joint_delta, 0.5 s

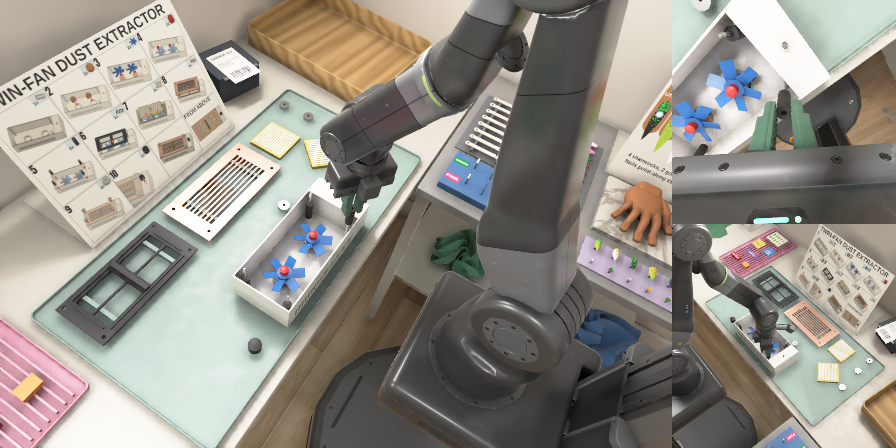R joints 10 30 117 1 33 25, 373 -119 115, 0 1 -100, -58 -81 -1, 14. Torso joints 470. Base. Camera 205 380 790, 21 -54 -82, -85 -51 12

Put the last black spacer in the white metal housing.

R499544508501448500486 B500500500
